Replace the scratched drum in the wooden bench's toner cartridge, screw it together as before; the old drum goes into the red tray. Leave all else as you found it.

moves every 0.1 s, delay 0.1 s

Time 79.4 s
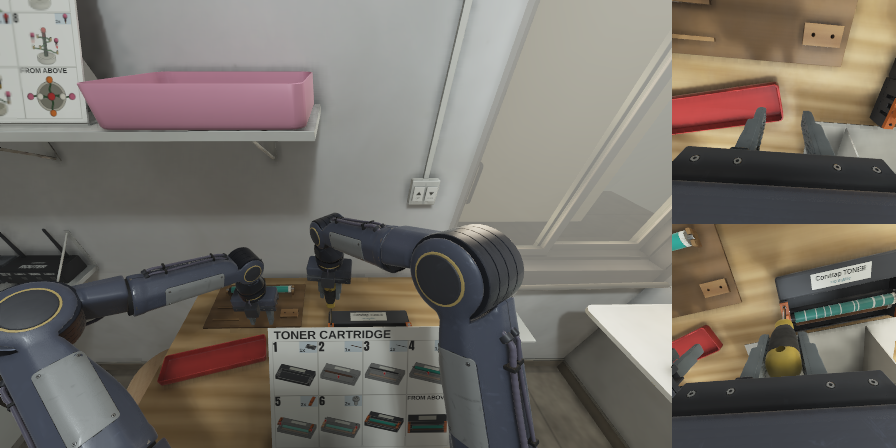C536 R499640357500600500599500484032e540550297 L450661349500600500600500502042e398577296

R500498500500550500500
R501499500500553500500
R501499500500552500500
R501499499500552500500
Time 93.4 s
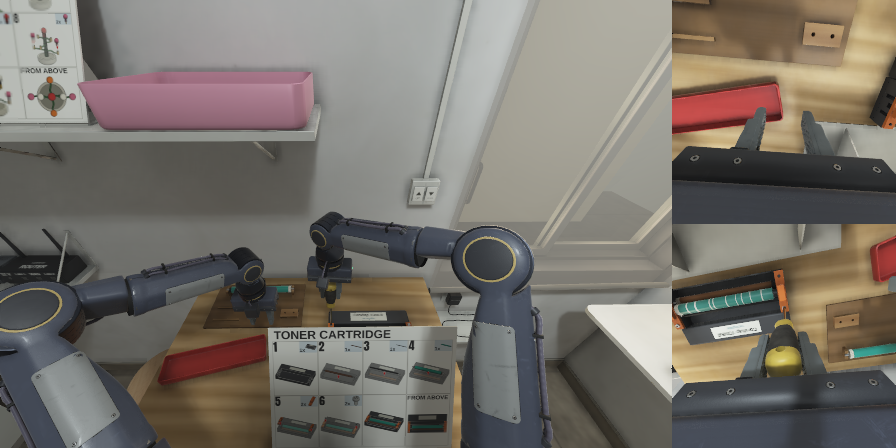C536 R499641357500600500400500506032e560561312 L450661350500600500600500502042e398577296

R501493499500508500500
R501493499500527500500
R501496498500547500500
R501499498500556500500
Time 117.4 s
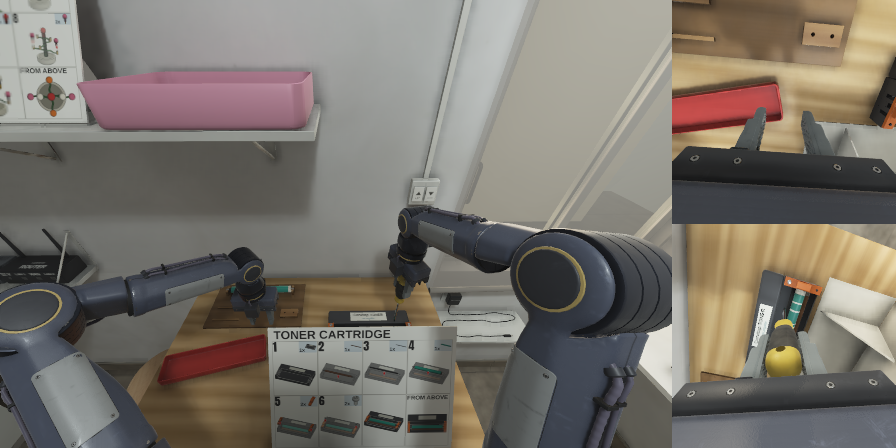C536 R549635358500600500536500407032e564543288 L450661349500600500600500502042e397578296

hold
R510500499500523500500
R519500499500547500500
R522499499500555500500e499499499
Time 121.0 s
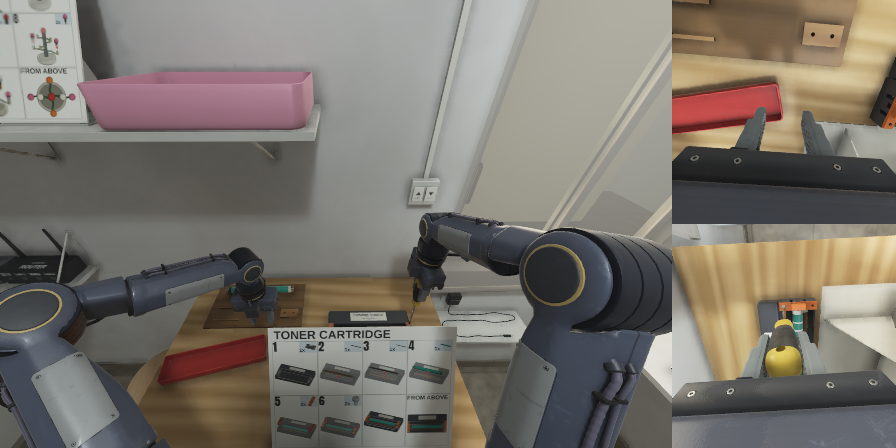C536 R562639359500600500487500401032e566544289 L450661350500600500600500502042e397578296

R500499499500549500500
R501501499500534500500
R501502499500517500500
R500504499500501500500
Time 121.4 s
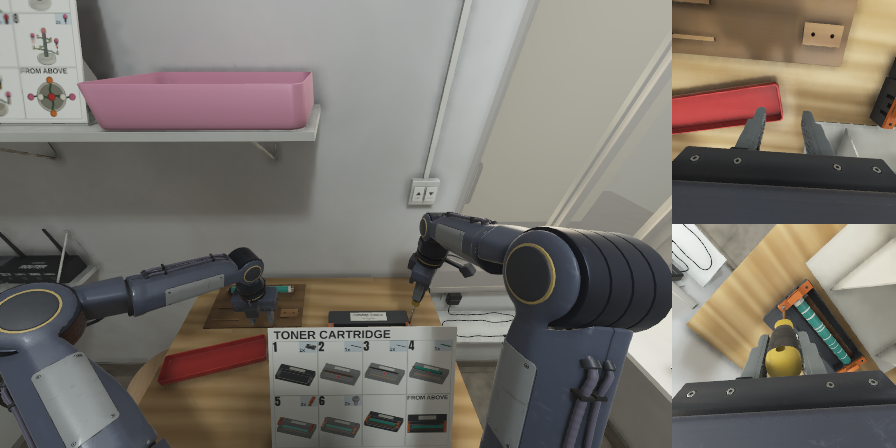C536 R562640359500600499440499420032e562544290 L450661349500600500600500502042e397578296

R500505499501486500500
R500504499500467500500
R500501498500452500500
R500501498500444500500
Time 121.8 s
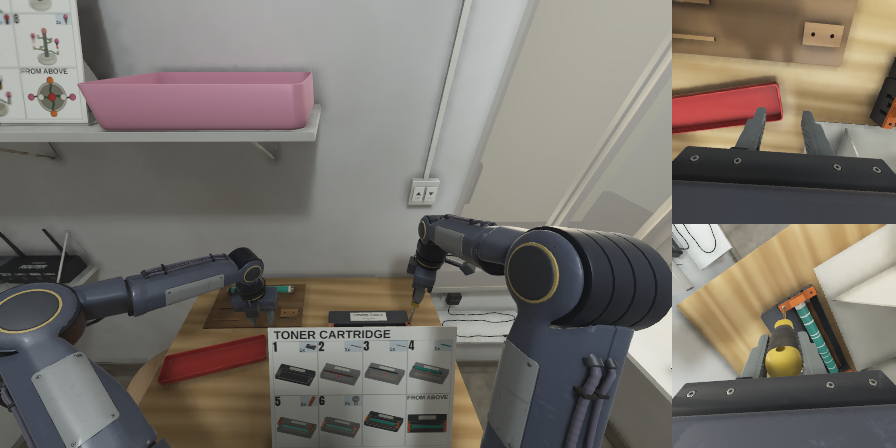C536 R561641359501600500479500402032e565544290 L450661350500600500600500502042e397578296

R501501498500443501500
R501501499499442500500
R500501499499442500500
R501501498500441500500
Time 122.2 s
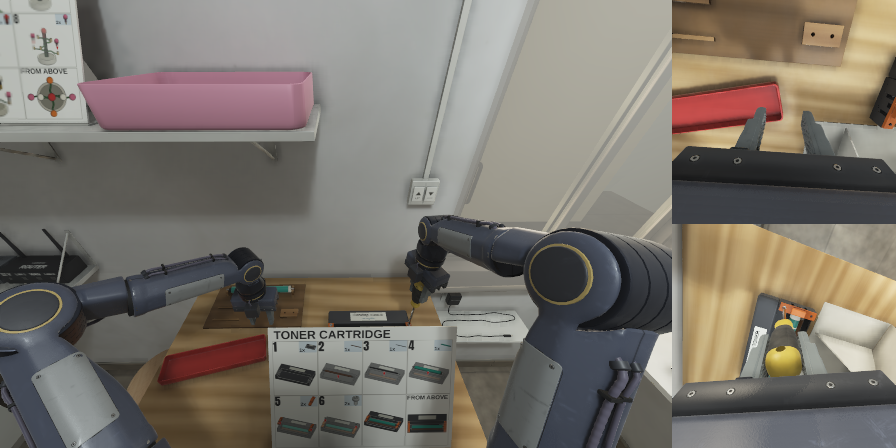C536 R561641359501600500560500420032e570545290 L450661350500600500600500502042e397578296

R501501498500442501500
R501501498500442500500
R501501498500441500500
R501501498500442500500
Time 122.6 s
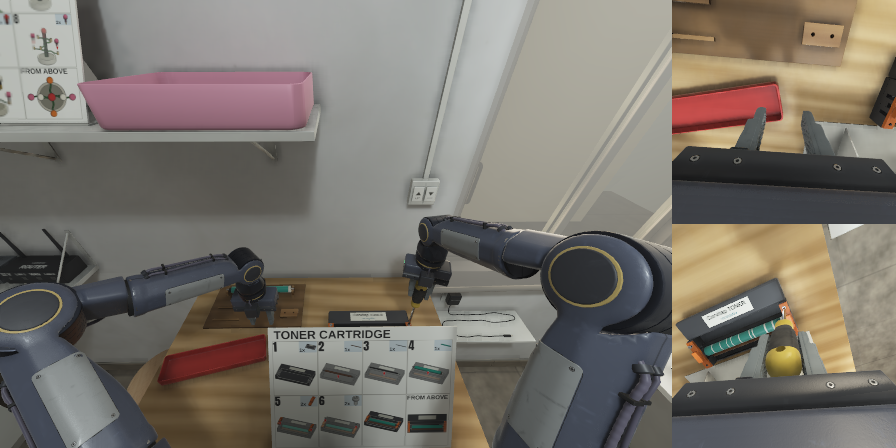C536 R562641359500600501600500503032e576546290 L450661350500600500600500502042e397578296

R501501499499442500500
R501501499500441500500
R501501499500441500500
R501501499500442500500
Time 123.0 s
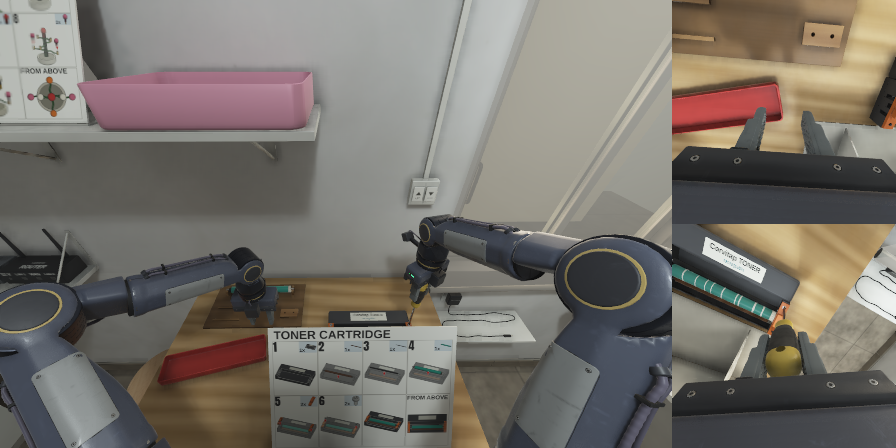C536 R562641359500600500571500571032e580548290 L450661350500600500600500502042e397578296

R501501499500442500500
R501501499500441500500
R501501499500440500500
R501501499500441500500
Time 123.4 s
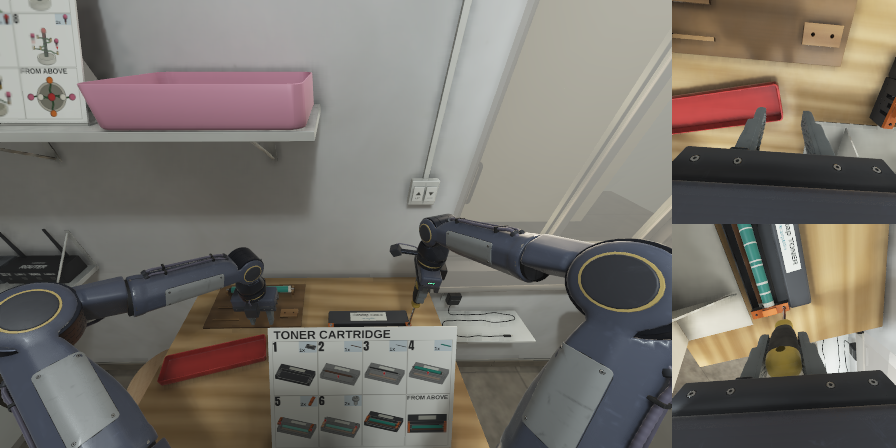C536 R562641359500600500492500600032e584550290 L450661350500600500600500502042e397578296

R501501499500443500500
R500501499500442500500
R501500499500447500500
R501497499500468500500
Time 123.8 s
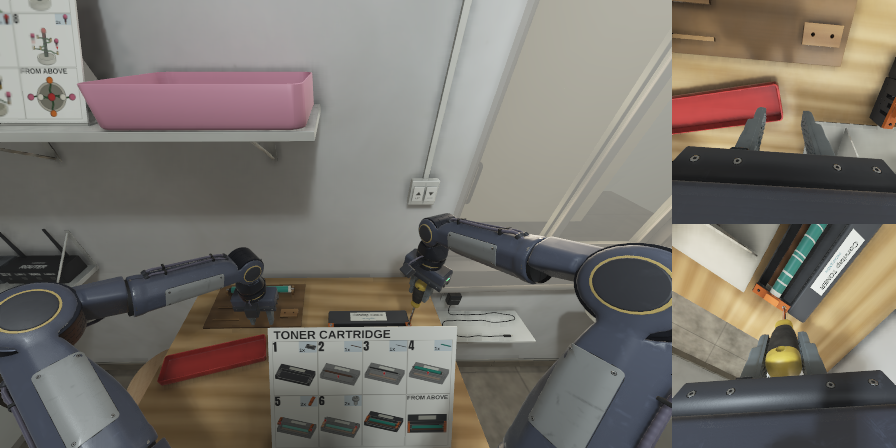C536 R562641359500600500422500562032e588552291 L450661350500600500600500502042e397578296

R501493499500495500500
R500493498500525500500
R500496498500546500500
R500498499500556500500
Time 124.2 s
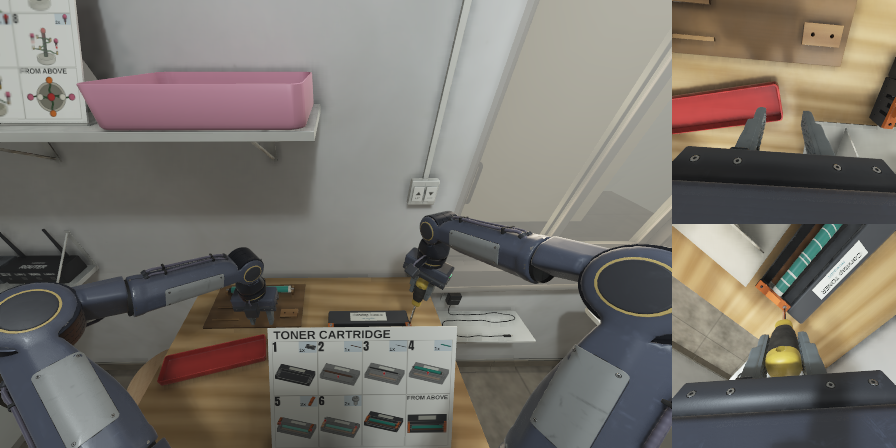C536 R562639359500600500441500581032e587551290 L450661350500600500600500502042e397578296

R500499499500557500500
R500499499500557500500e493497500
R500499498500556500500
R500499499500557500500
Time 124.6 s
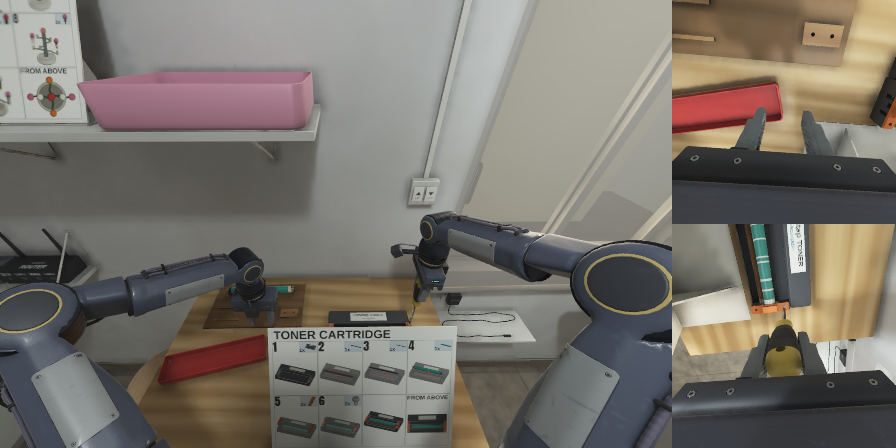C536 R562639358500600500522500597032e583549289 L450661349500600500600500502042e397578296

R499499499500557500500
R499499499500558500500
R500499499500557500500
R500499499500557500500
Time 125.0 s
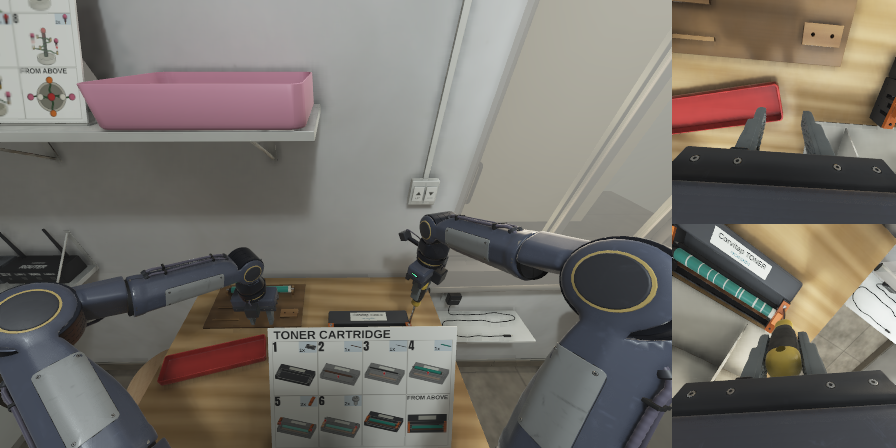C536 R562639358500600500588500547032e579547289 L450661350500600500600500502042e397578296

R500499499500557500500
R500499499500557500500
R500499499500558500500
R500500499500558500500
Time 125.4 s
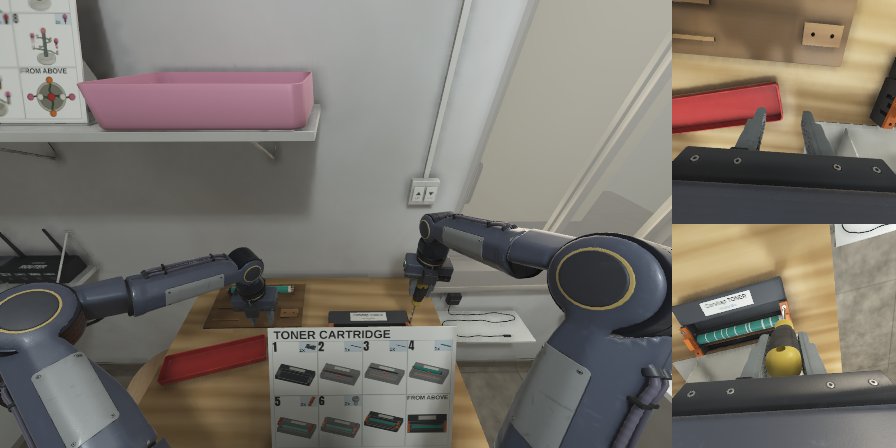C536 R561639359500600500594500465032e574546289 L450661350500600500600500502042e397578296

R500500499500558500500
R500499500500559500500
R500499500500559500500
R501499499500557500500
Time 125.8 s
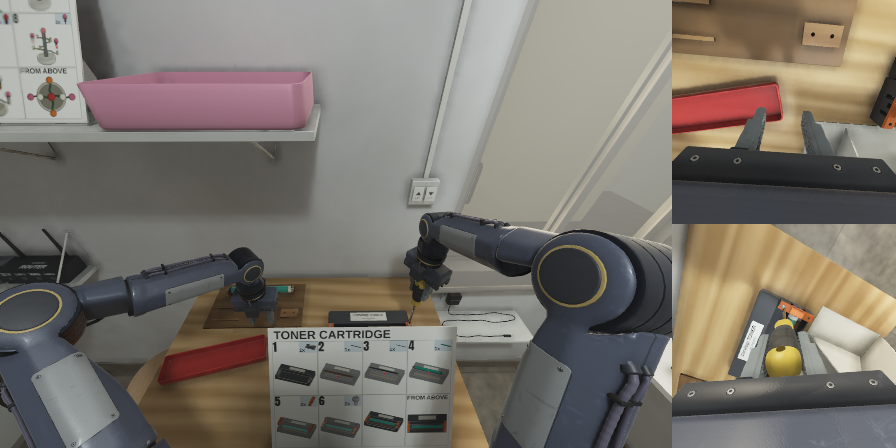C536 R561639359500600500534500406032e569545289 L450661350500600500600500502042e397578296

R501499499500557500500
R501499499500557500500
R501499499500554499500
R501501499500538499500
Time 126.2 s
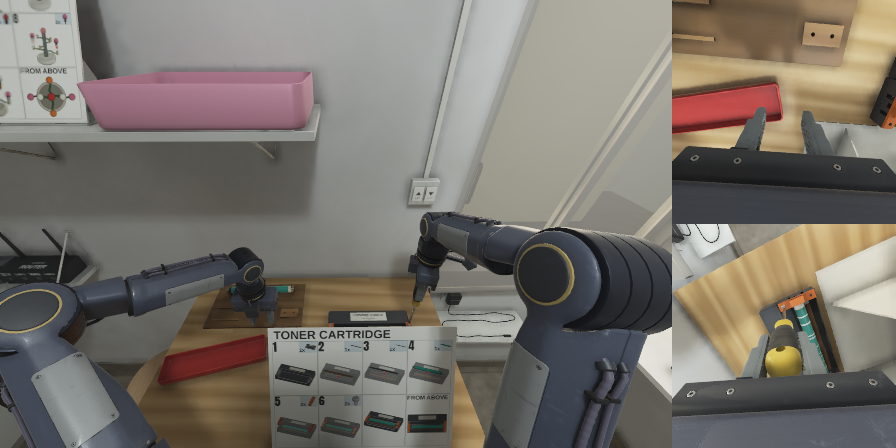C536 R562639359500600499453499412032e564544289 L450661349500600500600500502042e397578296

R500503499501519500500
R500504499500501500500
R500505499500490500500
R501503499500490500500
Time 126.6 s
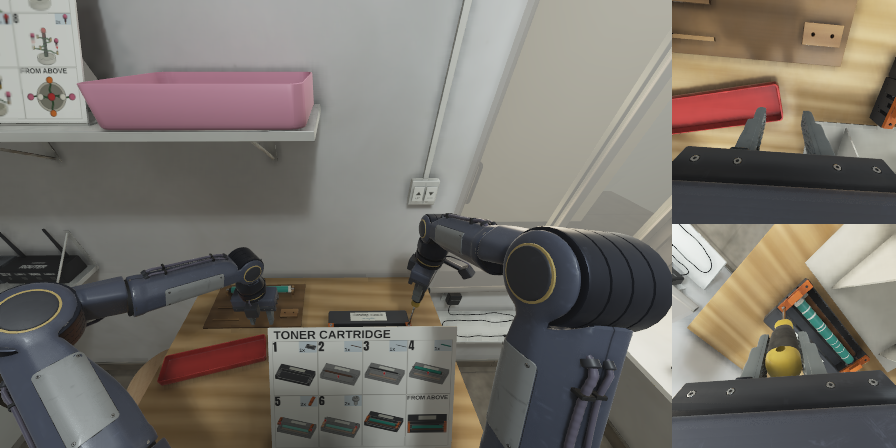C536 R562641359500600500445500417032e563544290 L450661350500600500600500502042e397578296

hold
hold
hold
R500501498500476500500
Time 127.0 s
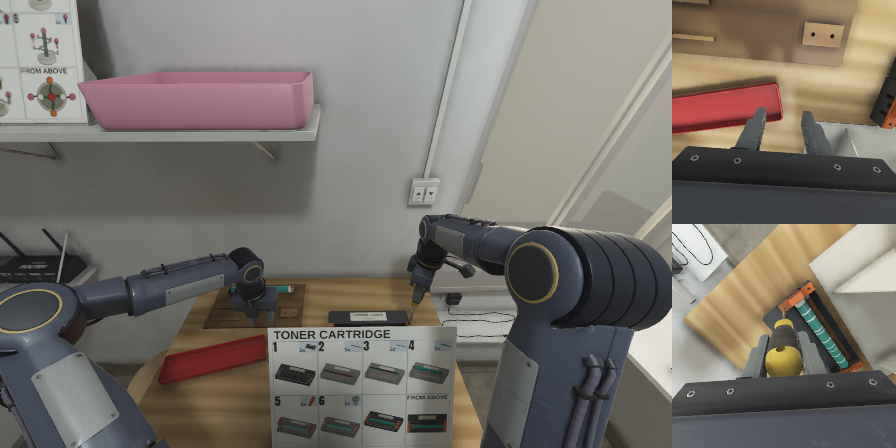C536 R562641359500600500448500415032e563544290 L450661350500600500600500502042e397578296

R500501498500452500500
R501501498500444500500
R501501498499443500500
R501501498499441500500
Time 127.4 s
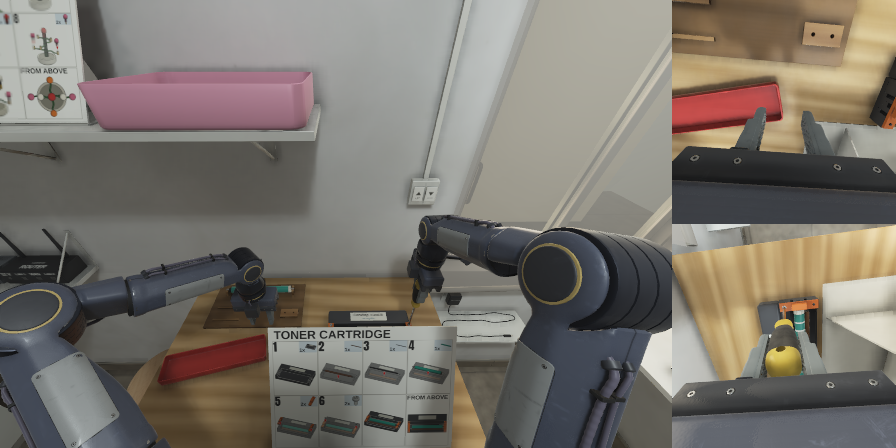C536 R562641359500600500521500402032e568545290 L450661350500600500600500502042e397578296

R501501498499441500500
R501501498500441500500
R501501498500443500500
R501501498500442500500
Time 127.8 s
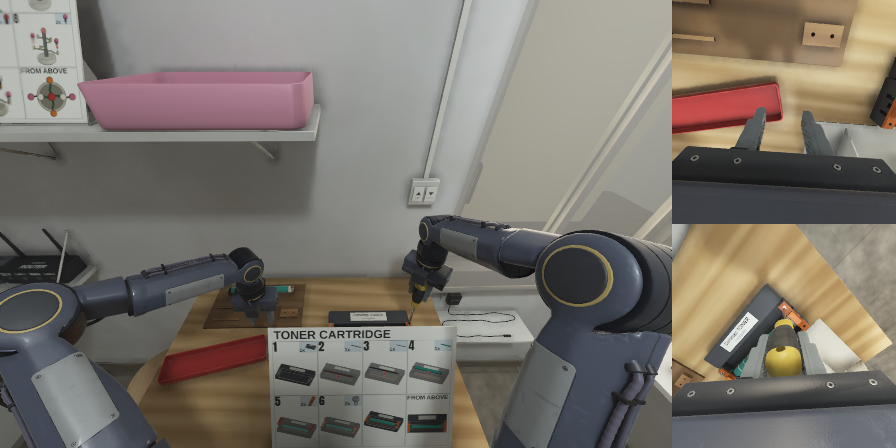C536 R562641359500600500588500452032e574546290 L450661350500600500600500502042e397578296

R501501499500441500500
R500501499500441499500
R500501499500442499500
R501501499500442500500
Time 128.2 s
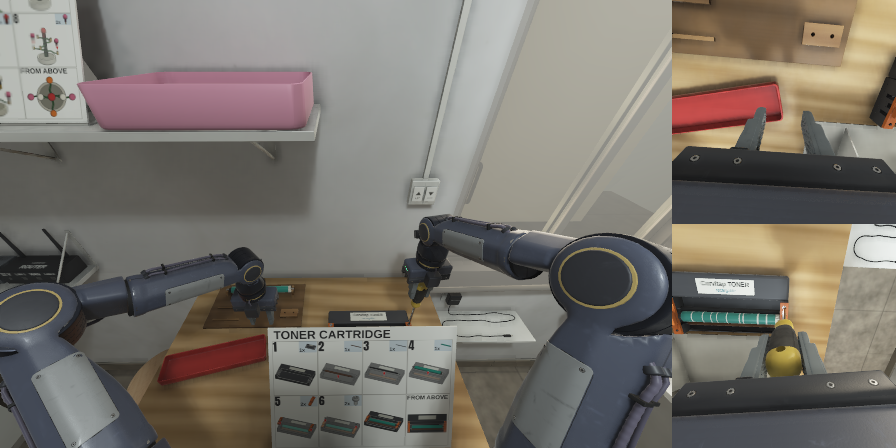C536 R561641359500600500594500535032e578547290 L450661350500600500600500502042e397578296

R501501499500442500500
R501501499500442500500
R501501499500442500500e514507502
R501501499500442500500
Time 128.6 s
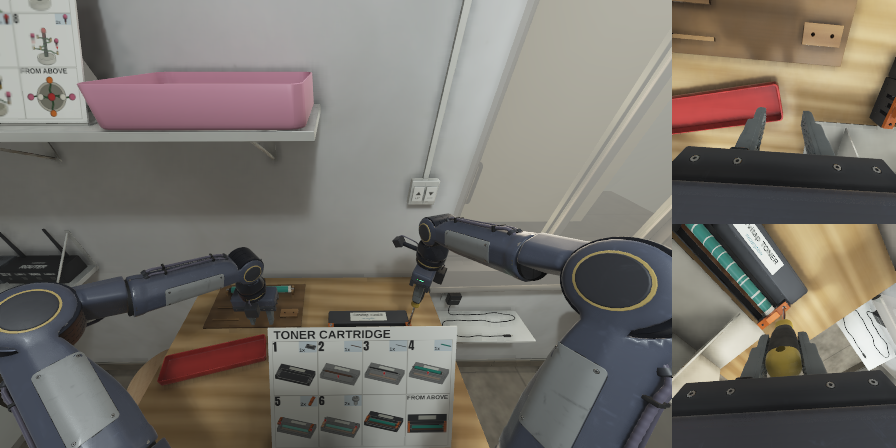C536 R562641359500600500525500597032e583549290 L450661350500600500600500502042e397578296

R501501499500442500500
R501501499500441500500
R501501499500440500500
R501501499500442500500
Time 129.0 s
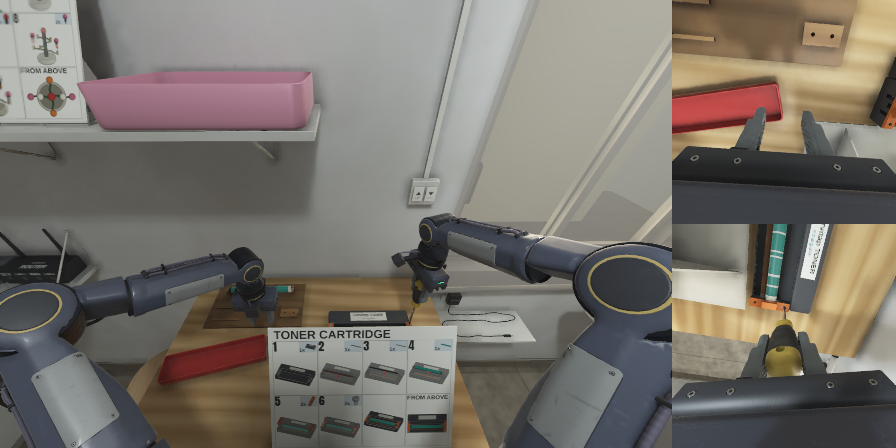C536 R562641359500600500452500588032e587552291 L450661350500600500600500502042e397578296

R501500499500446500500
R500496498500469500500
R500493498500495500500
R500493498500525500500
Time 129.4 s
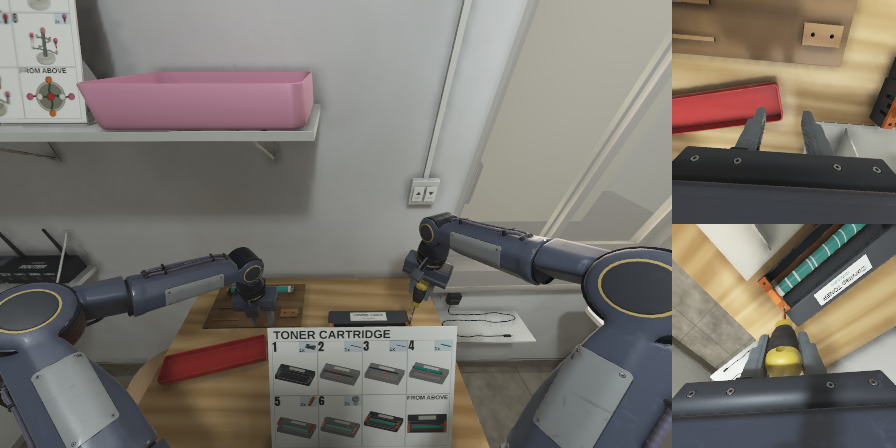C536 R562639358500600500418500557032e589553290 L450661349500600500600500502042e397578296

R500496499500546500500
R500498499500556500500
R500499499500557500500
R500500499500557500500
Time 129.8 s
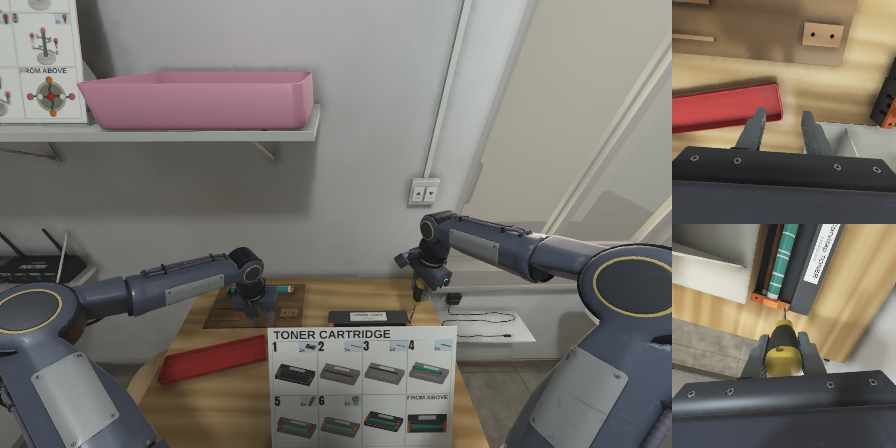C536 R562639358500600500480500598032e586550289 L450661349500600500600500502042e397578296

R500499499500557500500
R500499499500557500500
R500499499500558500500
R500499499500558500500
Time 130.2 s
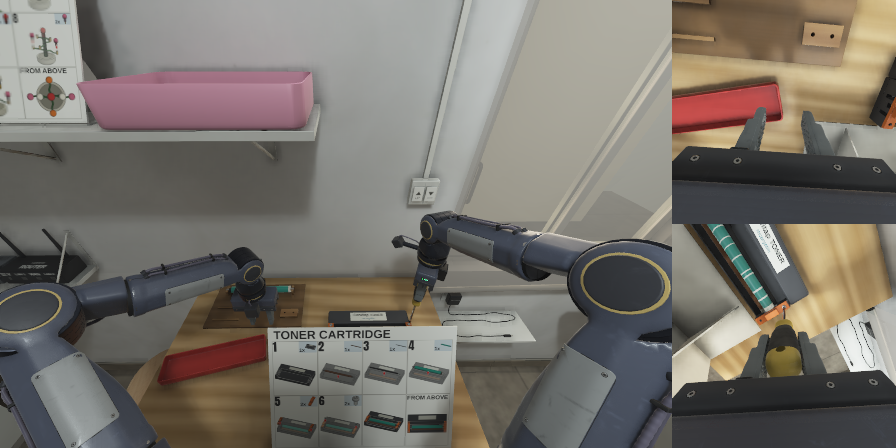C536 R562639359500600500561500579032e582548289 L450661350500600500600500502042e397578296

R500499499500557500500
R500499499500557500500
R500499499500558500500
R500499499500557500500
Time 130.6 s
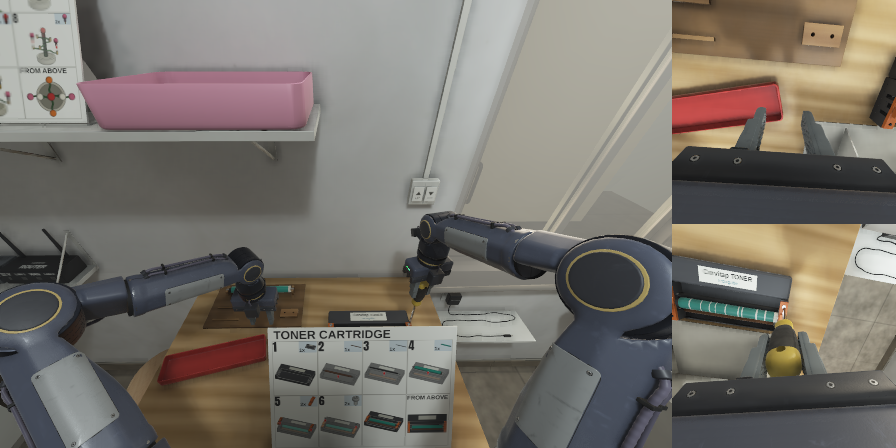C536 R562639359500600500600500507032e577547289 L450661350500600500600500502042e397578296

R499499499500558500500
R500499499500557500500
R500499499500557500500
R500499499500558500500
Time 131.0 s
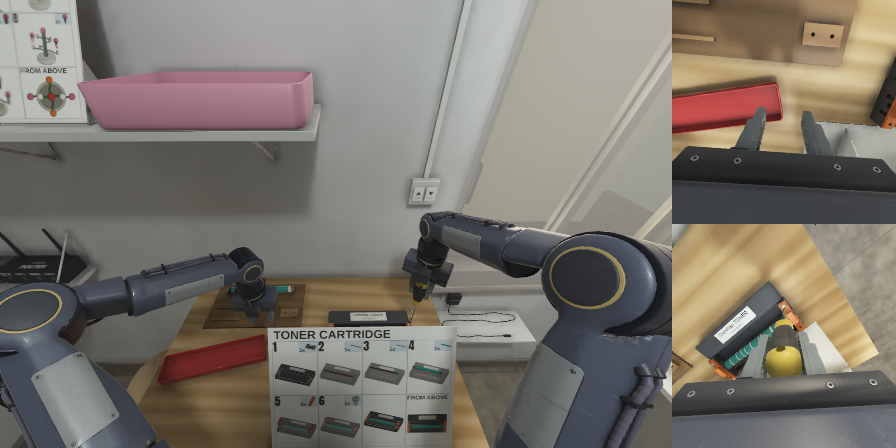C536 R562639359500600500571500429032e572545289 L450661350500600500600500502042e397578296

R500499500500558500500
R501500500500558500500
R501500499500557500500e491499501
R500499499501558500500
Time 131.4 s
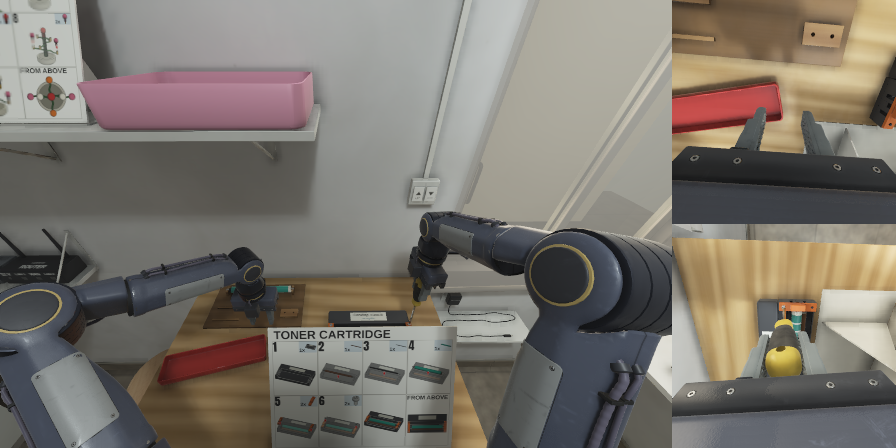C536 R562639359500600499492499400032e568545289 L450661349500600500600500502042e397578296

R500499499501554500500
R500500499500539500500
R501502499500519500500
R501504499500500500500
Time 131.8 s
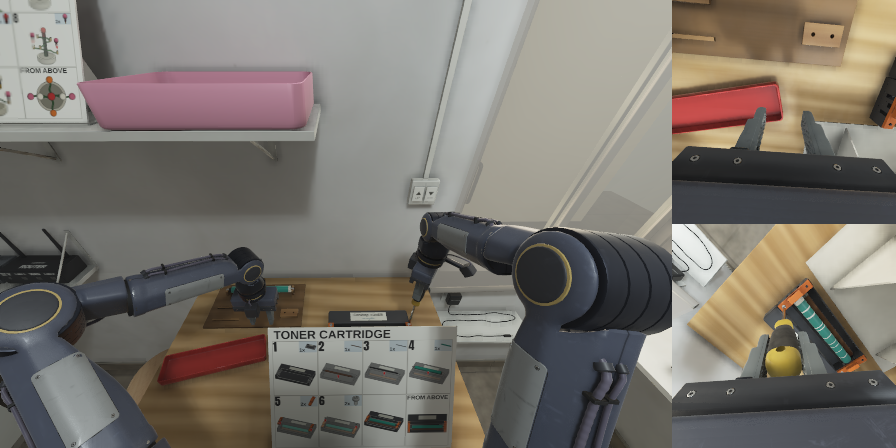C536 R562639359500600500439500420032e564544289 L450661349500600500600500502042e397577296

R500506498500486500500
R500504498500467500500
R500501499500451500500
R501501499499444500500
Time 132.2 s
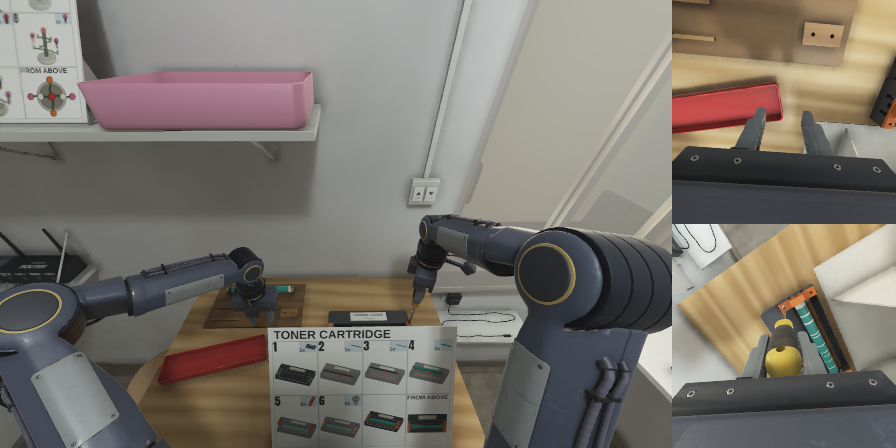C536 R562641359500600500490500400032e567545290 L450661350500600500600500502042e397578296

R501501499499441500500
R501501498500443500500
R501501498500442500500
R501501498500442500500
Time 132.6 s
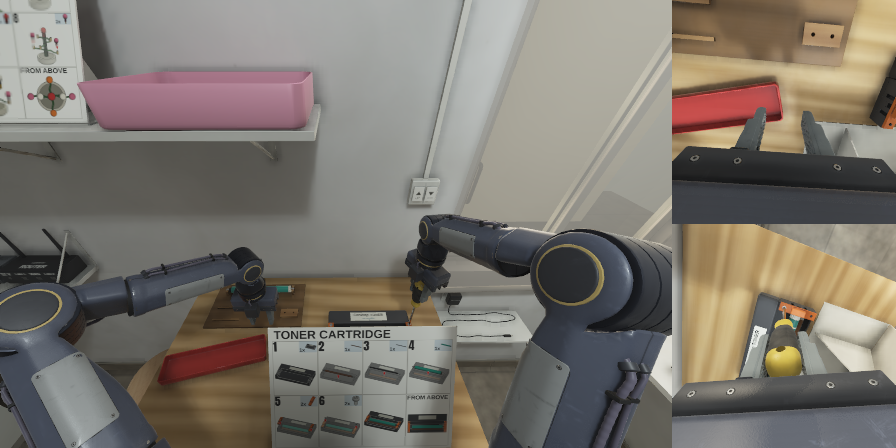C536 R562640359500600500569500427032e572546290 L450661350500600500600500502042e397578296

R501501498500442500500
R501501498500442500500
R500501498500442499500
R501501499500441499500
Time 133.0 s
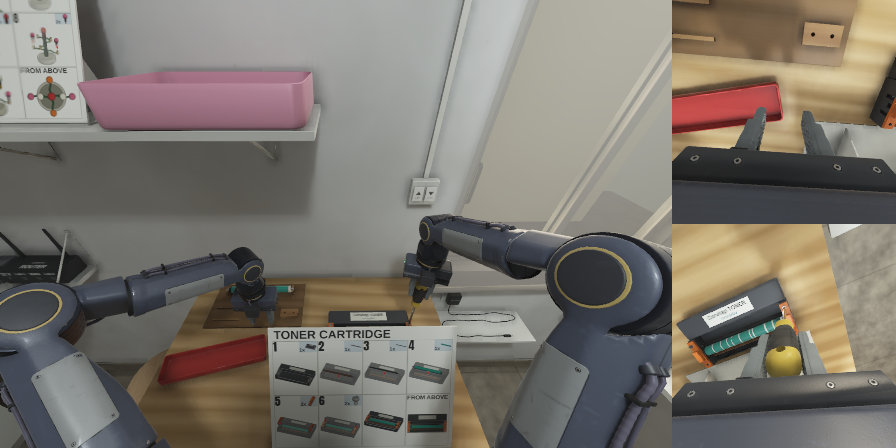C536 R561640359500600500600500493032e577547290 L450661350500600500600500502042e397578296

R501501499500442500500
R501501499500443500500
R501501499500443500500
R501501499500441500500
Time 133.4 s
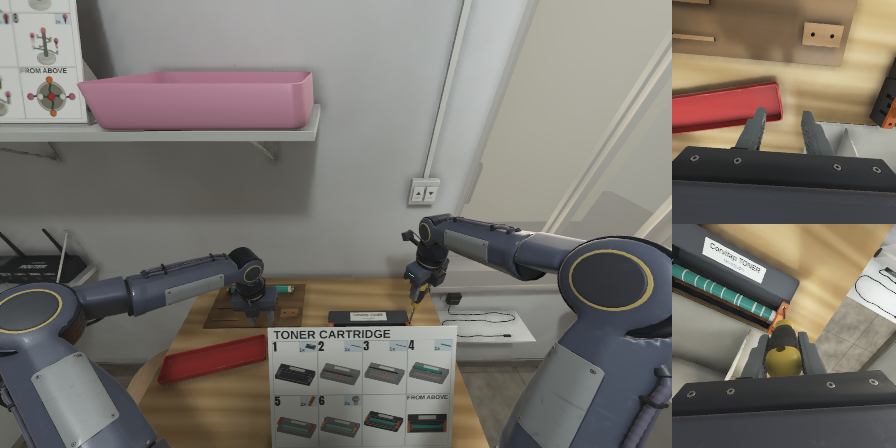C536 R562640359500600500571500570032e581549290 L450661350500600500600500502042e397578296

R501501499500441500500
R501501499500443500500
R501501499500442500500
R501501499500441500500
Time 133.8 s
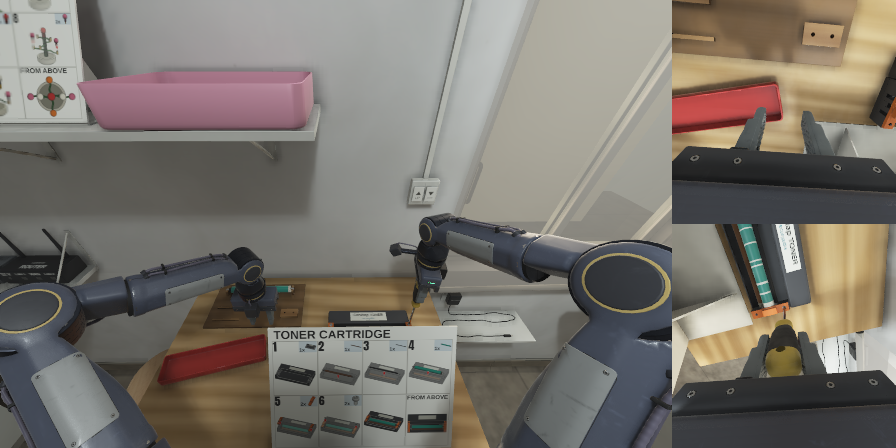C536 R562640359500600500493500600032e585551290 L450661350500600500600500502042e397578296

R501501499500441500500
R501501499500442500500e514509503
R501501499500447500500
R501501499500466500500
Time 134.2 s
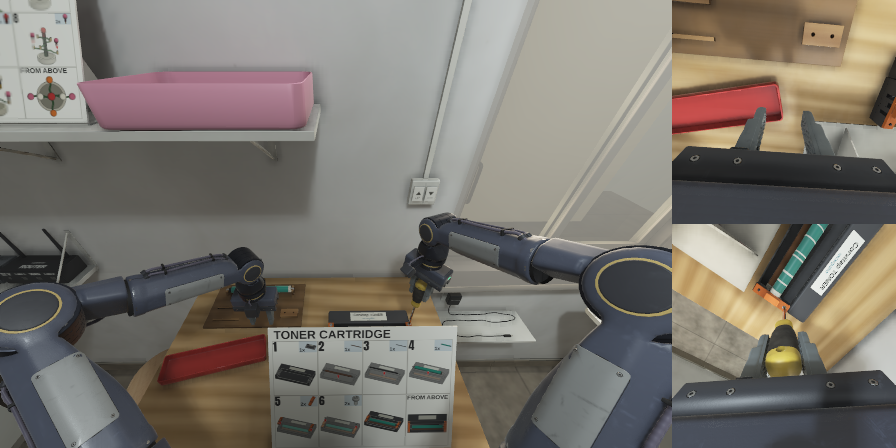C536 R562640359500600500421500562032e590553291 L450661350500600500600500502042e397578296

hold
hold
hold
R500496498500502500500
R500493498500508500500
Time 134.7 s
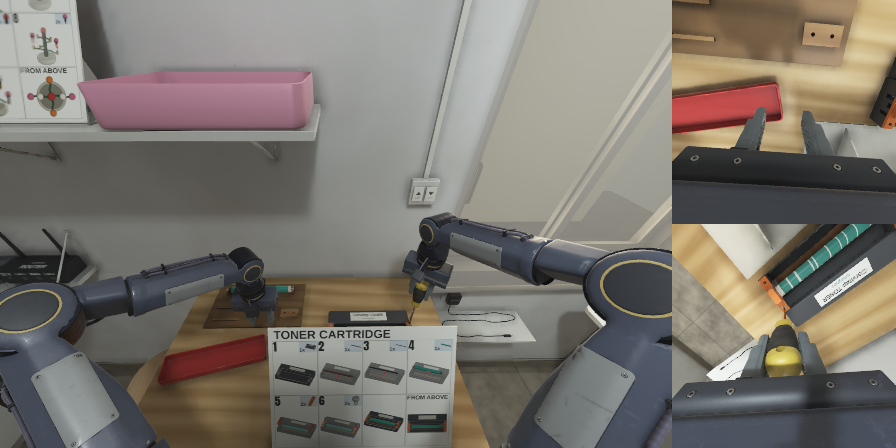C536 R562640359500600500415500553032e591554291 L450661350500600500600500502042e397578296

R500493499500527500500
R500496499500547500500
R500498499500555500500
R500499499500556500500
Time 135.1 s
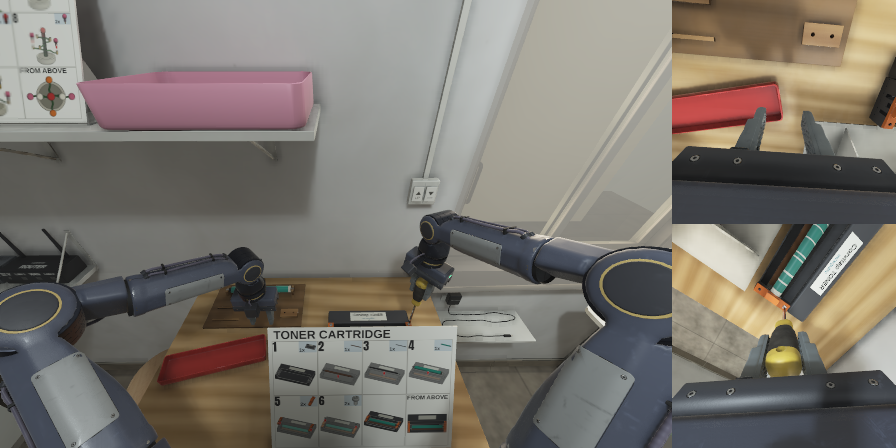C536 R562638359500600500450500587032e588551290 L450661349500600500600500502042e397577296

R500499499500558500500
R500499498500557500500
R500499498500558500500
R500499499500557500500
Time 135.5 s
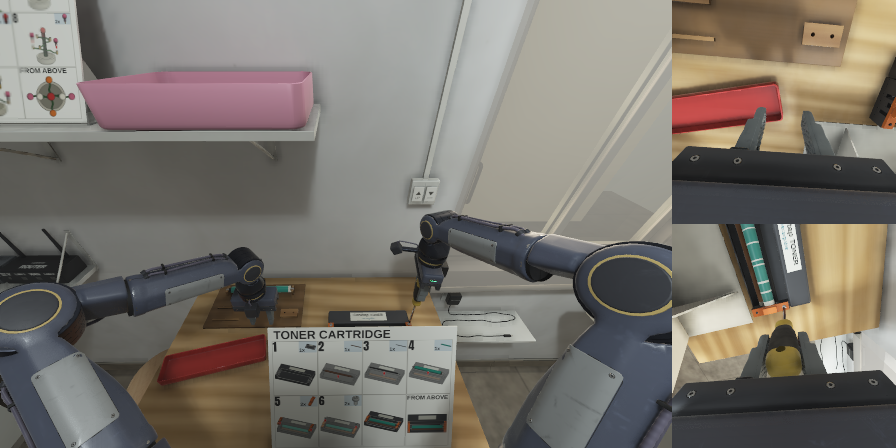C536 R562638358500600500532500595032e583549289 L450661349500600500600500502042e397577296

R500499500500558500500
R500499499500558500500
R500499499500558500500
R500499499500557500500
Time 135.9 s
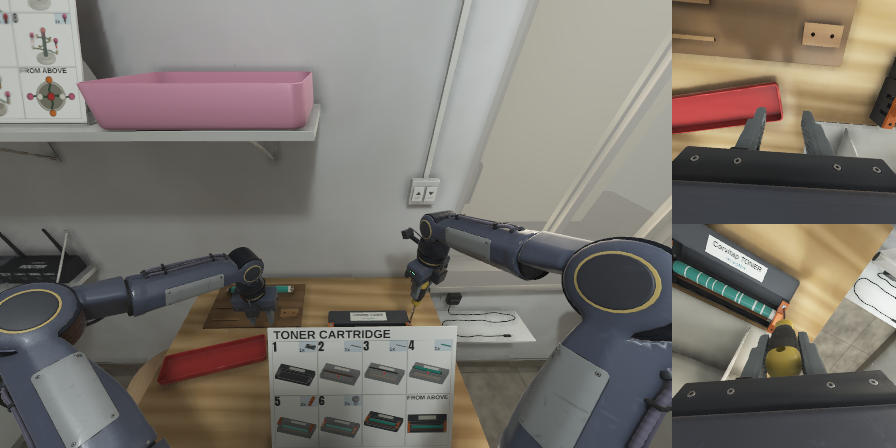C536 R562638358500600500593500537032e579547289 L450661349500600500600500502042e397577296

R500499499500557500500
R500499499500559500500
R500499499500557500500
R500500499500556500500
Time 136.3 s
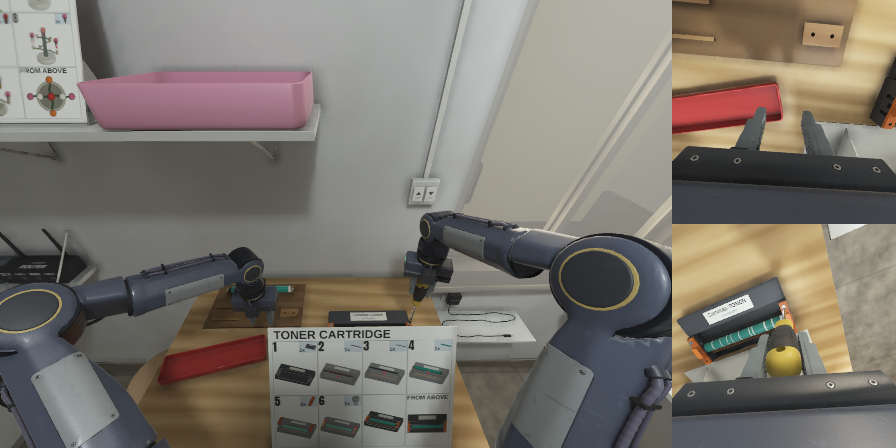C536 R562638359500600500589500454032e574546289 L450661350500600500600500502042e397577296

R500500499500558500500
R501499499500558500500
R501499500500558500500
R500499500500558500500
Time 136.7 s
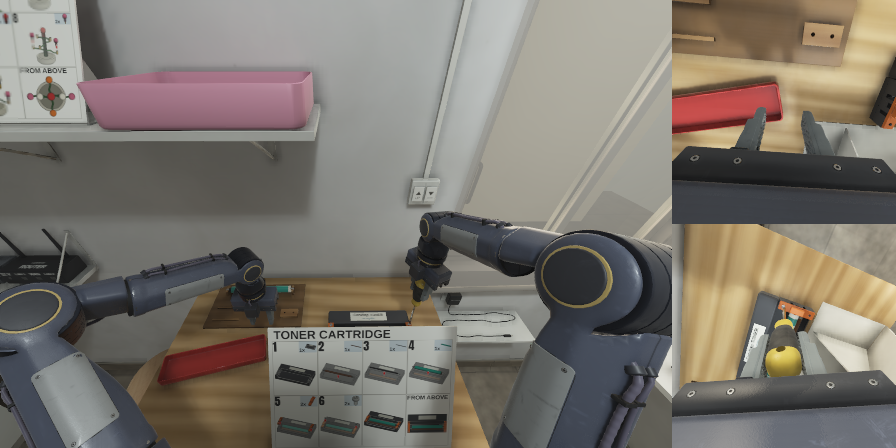C536 R562638359500600499524500403032e570545289 L450661350500600500600500502042e397577296

R500499499500557499500
R501499499501554499500
R501501499501538500500e495500501
R500502499500519500500
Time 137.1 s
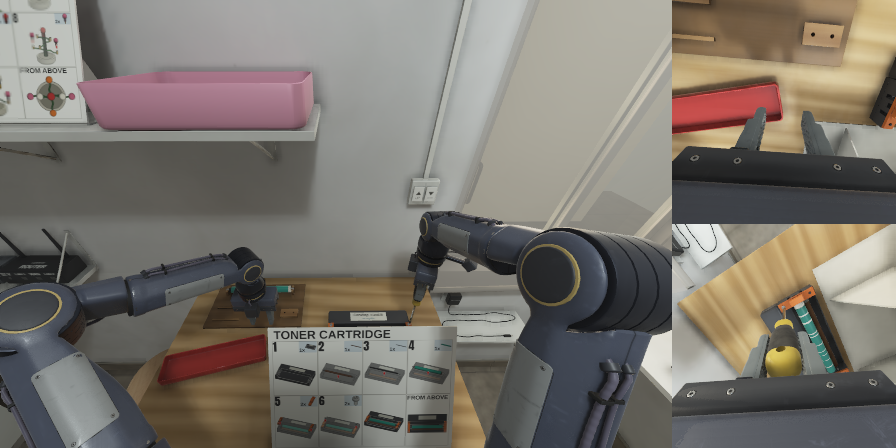C536 R562639359500600500447500415032e565544289 L450661349500600500600500502042e397578296

R501504499500500500500
R500505499500486500500
R500504498500468500500
R500501498500451500500
